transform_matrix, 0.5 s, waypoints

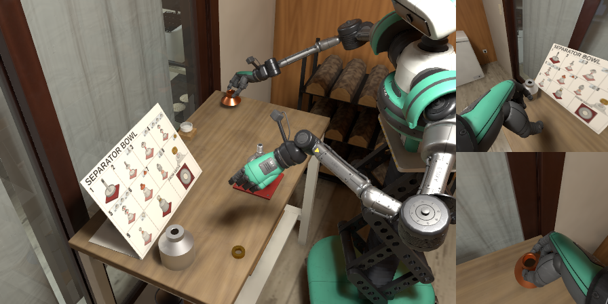R 583 -516 870, 58 30 -76, 46 -89 0, 21, tips 15 21 124, 15 71 125, 6 44 66, -9 40 59, -21 40 53. L 519 204 1035, 45 -45 -77, -71 -71 0, 34, tips 15 -13 124, 15 -80 125, 6 -44 74, -10 -40 66, -22 -39 60. Base. Camera 493 1097 1846, 5 -78 -63, -100 -6 -2
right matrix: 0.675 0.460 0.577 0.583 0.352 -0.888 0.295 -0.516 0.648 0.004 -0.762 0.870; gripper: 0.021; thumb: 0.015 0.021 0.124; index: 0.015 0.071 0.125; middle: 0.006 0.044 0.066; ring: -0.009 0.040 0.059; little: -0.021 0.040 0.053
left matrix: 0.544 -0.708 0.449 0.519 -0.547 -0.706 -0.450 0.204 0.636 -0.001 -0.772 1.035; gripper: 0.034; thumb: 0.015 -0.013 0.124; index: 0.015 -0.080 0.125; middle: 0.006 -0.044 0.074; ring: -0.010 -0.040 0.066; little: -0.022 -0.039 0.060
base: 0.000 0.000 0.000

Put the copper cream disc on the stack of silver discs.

right matrix: 0.630 0.563 0.535 0.556 0.424 -0.827 0.370 -0.406 0.651 -0.006 -0.759 0.914; gripper: 0.006; thumb: 0.016 0.033 0.122; index: 0.016 0.059 0.123; middle: 0.006 0.045 0.063; ring: -0.010 0.042 0.057; little: -0.021 0.041 0.051
left matrix: 0.544 -0.708 0.449 0.519 -0.547 -0.706 -0.450 0.205 0.636 -0.001 -0.772 1.036; thumb: 0.015 -0.014 0.124; ring: -0.010 -0.040 0.065; little: -0.021 -0.039 0.060
